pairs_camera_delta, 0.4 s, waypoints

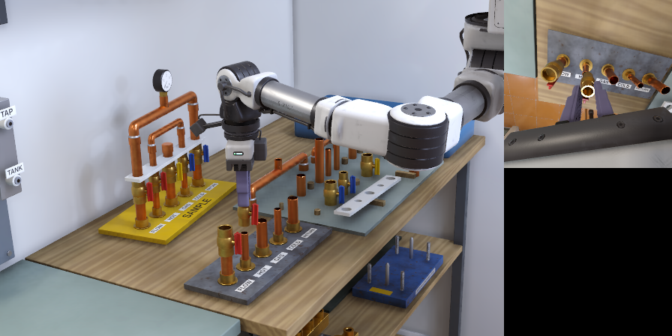R -15 54 1583, 4 94 35, 10 -35 93, 21. Base. Camera 756, -4 -94 -34

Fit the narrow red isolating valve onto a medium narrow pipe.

position x=-2 y=+7 z=-1 rotation rx=-0.2 ry=+0.0 rz=+0.1 grip=-21
